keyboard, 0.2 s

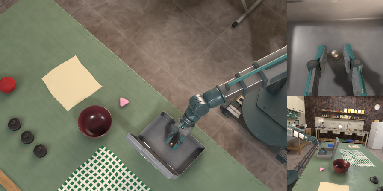R 72 1850 553, -48 72 -50, -72 0 69, 30. Camera 1877, -3 92 39, 100 3 0

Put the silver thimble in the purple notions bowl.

> x17
